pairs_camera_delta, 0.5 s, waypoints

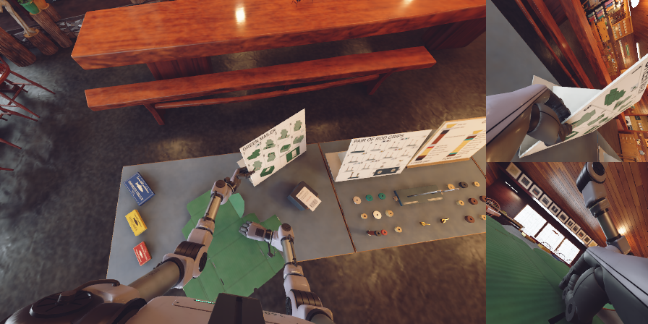R -8 372 882, -65 8 76, -70 -44 -56, 0, tips 21 44 80, 21 50 125, 5 43 74, -11 40 66, -27 38 59. L 55 52 899, 97 -23 10, 21 55 -81, 0, tips 13 -46 122, 21 -58 124, 5 -60 125, -12 -59 121, -30 -55 108. Base. Head 8 68. Camera 1766, 0 -37 -93

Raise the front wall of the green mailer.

R: position x=+0 y=+1 z=+0 thumb thumb_x=+0 thumb_y=+0 thumb_z=+0 index index_x=-1 index_y=-11 index_z=-5 middle middle_x=+0 middle_y=+0 middle_z=+1 ring ring_x=+0 ring_y=+0 ring_z=+0 little little_x=+0 little_y=+0 little_z=+0 | L: position x=+2 y=+1 z=+0 rotation rx=+0.0 ry=+3.1 rz=+8.3 thumb thumb_x=+6 thumb_y=-32 thumb_z=-20 index index_x=-1 index_y=+16 index_z=-7 middle middle_x=+0 middle_y=+4 middle_z=-2 ring ring_x=+0 ring_y=+4 ring_z=-1 little little_x=+3 little_y=+1 little_z=+0 | base forward=+0 left=+0 turn_left=+0.0 | head pan=-0.1 tilt=+0.0
